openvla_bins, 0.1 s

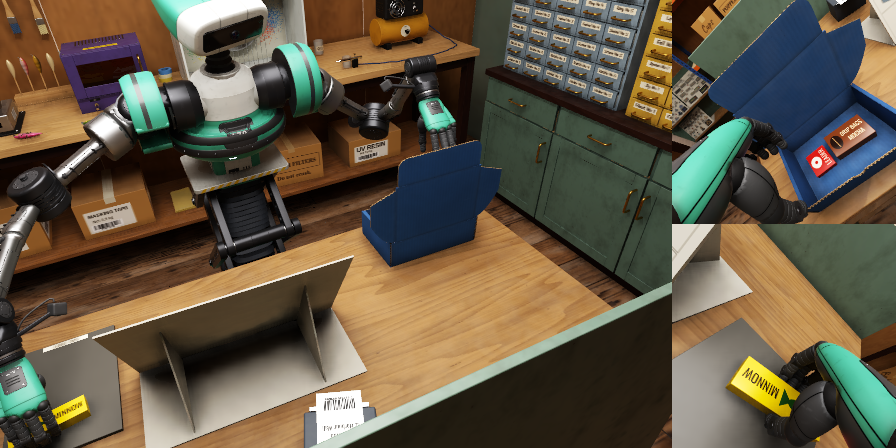R -516 361 860, 5 83 56, 58 43 -69, 35, tips 15 17 124, 21 67 126, 4 68 125, -13 67 122, -27 90 109. L 243 -180 1228, 7 81 58, -31 -54 79, 68, tips 15 -5 124, 21 -88 126, 4 -88 125, -13 -89 122, -26 -87 110. Base. Camera 1584, -6 -81 -58

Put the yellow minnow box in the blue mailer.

128 121 123 128 128 128 55 128 128 128 128 128 128 128 128 128 128 128 128 128 128 128 128 128 128 128 128 128 181 128 128 128 128 128 128 128 128 128 128 128 128 128 128 128 128 128 128
